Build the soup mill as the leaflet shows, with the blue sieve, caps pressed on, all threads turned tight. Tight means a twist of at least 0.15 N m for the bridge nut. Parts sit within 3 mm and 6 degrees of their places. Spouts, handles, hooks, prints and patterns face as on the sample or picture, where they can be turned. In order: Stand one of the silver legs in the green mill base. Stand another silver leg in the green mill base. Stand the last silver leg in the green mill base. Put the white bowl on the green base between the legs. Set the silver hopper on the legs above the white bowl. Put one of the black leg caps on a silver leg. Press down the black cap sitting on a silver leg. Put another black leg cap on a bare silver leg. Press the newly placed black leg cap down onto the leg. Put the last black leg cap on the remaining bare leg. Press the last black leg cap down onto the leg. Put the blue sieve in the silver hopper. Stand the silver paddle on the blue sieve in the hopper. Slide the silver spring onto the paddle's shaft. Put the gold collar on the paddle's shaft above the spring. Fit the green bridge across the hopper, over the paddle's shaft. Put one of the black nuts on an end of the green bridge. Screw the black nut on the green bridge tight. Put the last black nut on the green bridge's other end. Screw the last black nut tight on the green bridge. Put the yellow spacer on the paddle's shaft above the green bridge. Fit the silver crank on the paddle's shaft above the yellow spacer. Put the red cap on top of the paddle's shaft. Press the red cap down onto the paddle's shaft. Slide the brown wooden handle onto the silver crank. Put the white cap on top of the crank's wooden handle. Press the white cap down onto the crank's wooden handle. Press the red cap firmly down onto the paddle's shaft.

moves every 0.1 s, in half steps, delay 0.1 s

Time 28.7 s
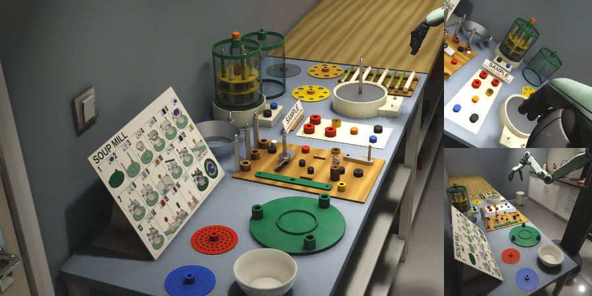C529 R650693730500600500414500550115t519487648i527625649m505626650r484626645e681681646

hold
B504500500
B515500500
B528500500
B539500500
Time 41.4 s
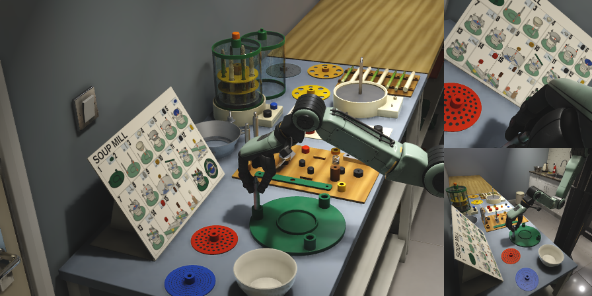C529 R510733624497600502413496550003t520545648i531568650m508567649r486552568e617711594

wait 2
R502510499t500511497i498494498m500495498
R499502498t499500500i500500501m499500500
R499502498t500499500i500501500
R500500500m500501500
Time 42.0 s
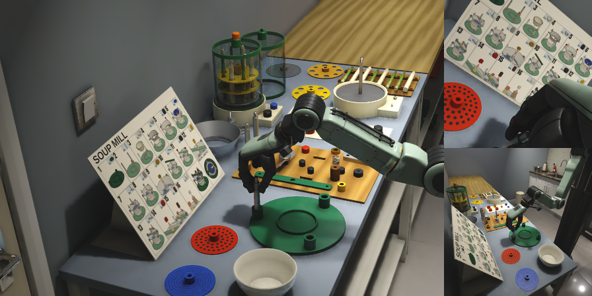C529 R510732624497600502413497550004t520544648i531568650m508567649r486552568e617711594

R500488500t500500499i500501499
R500472500t500499500m501502500
R500450500t500495500i500505500m500505500r500500501
R500436507t500490500i500510500m500511499r500498505
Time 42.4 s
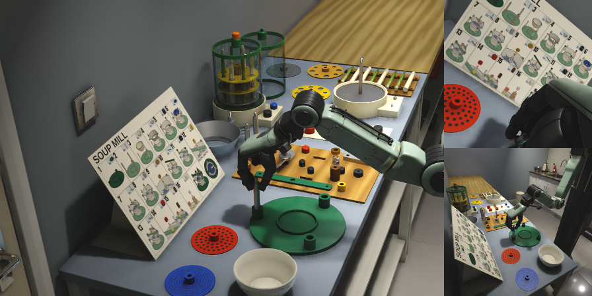C529 R510730624498600502413497550008t520542648i532570650m508569650r486552568e616710595

R499444540t499486500i499513500m500514500r500497508
R495458580t499490500i499509500m500510500r500497508
R494476602t499495501r500499506
R494486605m500501501r500500504
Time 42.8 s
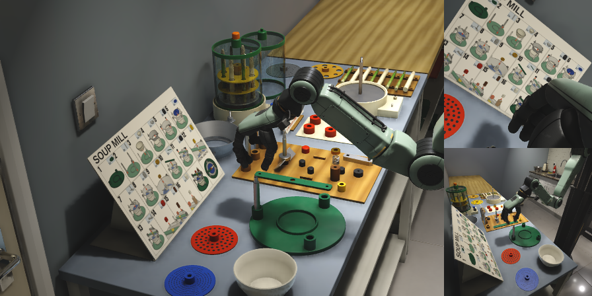C529 R510718632498600502413497550033t520530648i531582650m508583649r486549575e609707599

R496492604r500500503
R496494604500502500500
R496496604
R494498605
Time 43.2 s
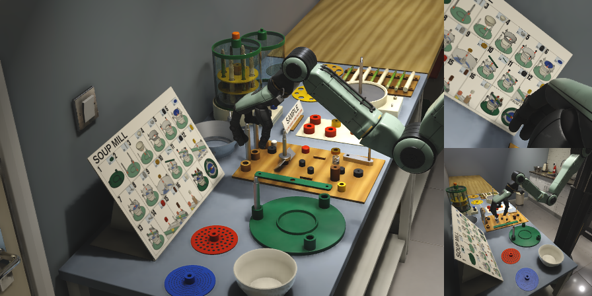C529 R509715656498600501414498550036t519529649i531583650m508584650r486548579e604702611

R495502607
R496504604500500500500
R494508602
R495512600
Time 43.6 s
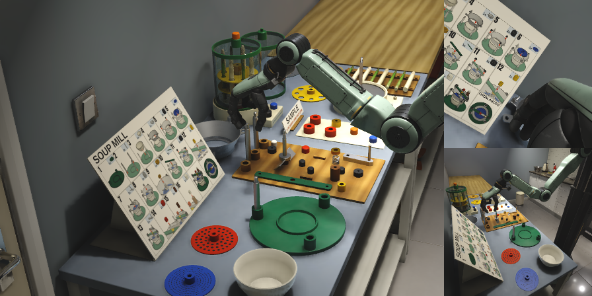C529 R508716680499600500414499550036t519529649i531583650m508584650r486548580e600695623

R497520581
R498524556
R497516527
hold
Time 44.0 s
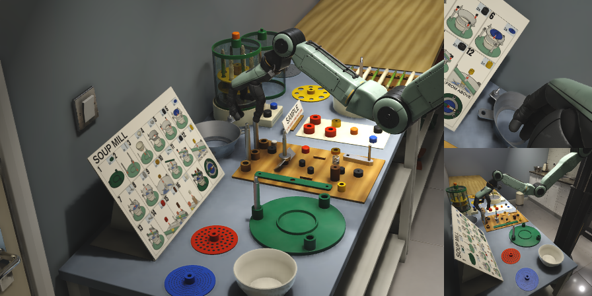C529 R507720698499600500414499550036t519529649i531583650m508584650r486548580e598688633

hold
R500500497
R500502500t500503500i500499500m500498500
R500514500t500506500i500496500m500494500
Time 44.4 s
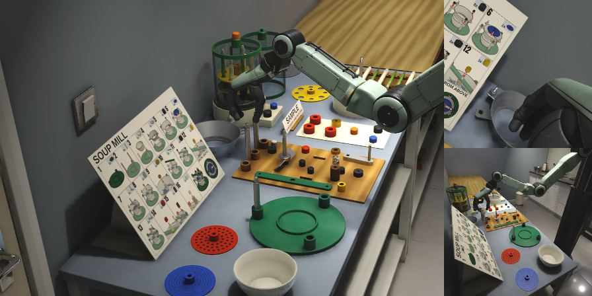C529 R507720699499600501414498550036t519529649i531583650m508584650r486548580e598688633

R500528500
R499536498t500505500i500496501m500494500
R500538497t500505500i500496501m500494500
R502536499i500495500m500494500
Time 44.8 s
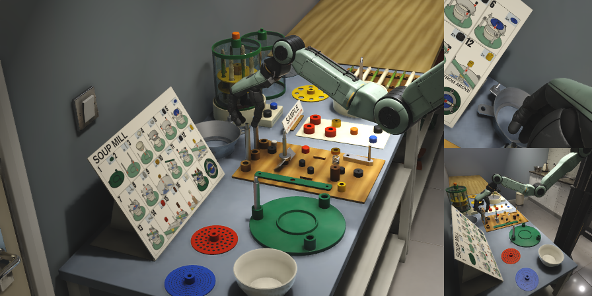C529 R507725699499600501414499550025t519535649i531580650m508578650r486548580e599689632

R500528500t500505500i500493500m500494500
R500520500t500505500i500493500m500494500
R500514500t500505500i500494500m500494500
Rt500505499i500493499m500494499
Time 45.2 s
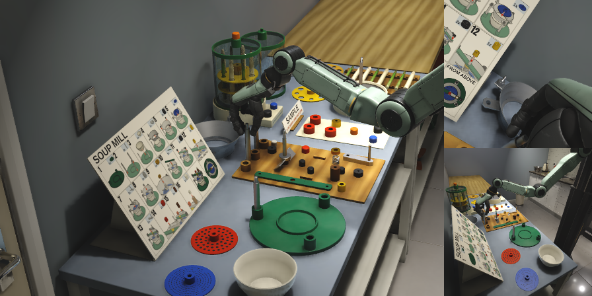C529 R507732699499600501414499550012t520540649i531573651m508570650r486548580e600691632

Rt500500499m500494499
Rt500504499i499497499m500498499
Rt501508498i499497499m500499499r500500497
Rt501510498r500500496
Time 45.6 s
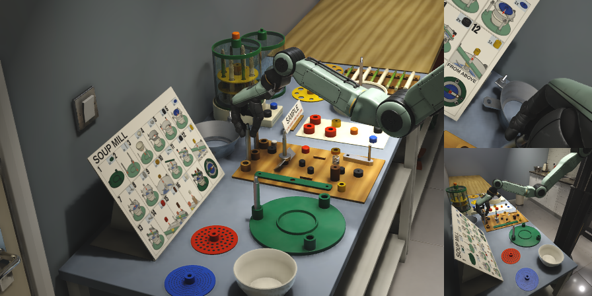C529 R507733699499600501414498550007t519540649i531568650m508565650r486548580e600691631

Rm500498499
Ri499496499r500500496
Rt500505499i499496499
R500498500r500501497
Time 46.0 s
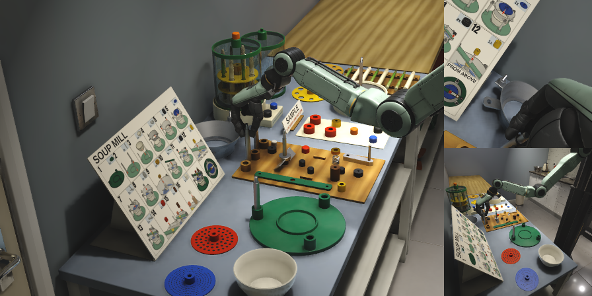C529 R507733699499600501414498550006t520543649i531569651m508567650r486548575e600691631

R500488500r500501498
R500476497m500498499
R503462488
R509454471
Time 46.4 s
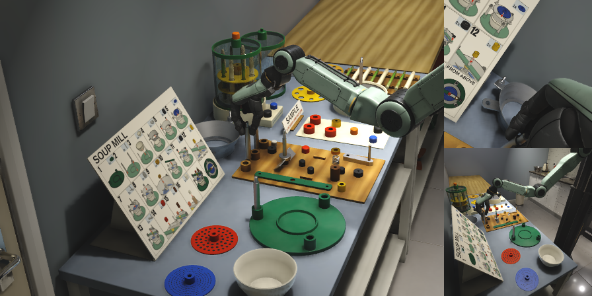C529 R507730698499600501414498550006t519542649i531569651m508567650r486549572e600691632

R519462440t501506498r500501500
R527476414t501507498m500497499r500501499
R531484399i499496498
R532486396t501507498r500501498
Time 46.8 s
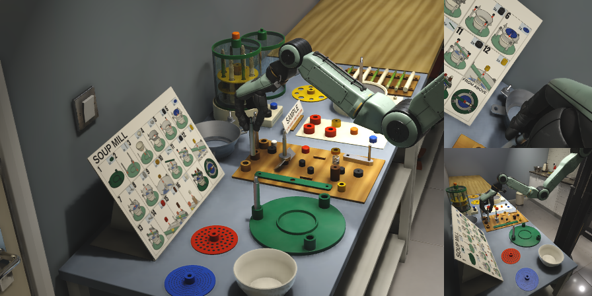C529 R511722686498600501414498550006t519542649i531569651m508567650r486550572e603696625

R531490399
R531494399m500497498
R532496396
R532494396
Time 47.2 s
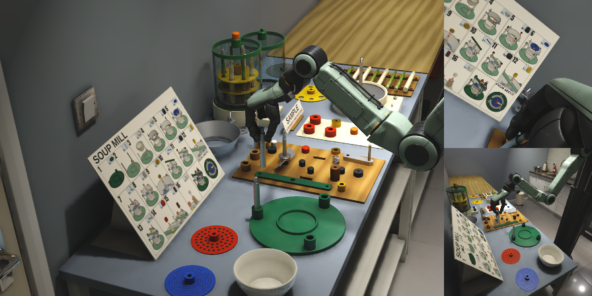C529 R518719663498600502414497551006t520543649i531569650m508567650r486551570e611705612

R532496396
R530498397
R531498399
R533498398
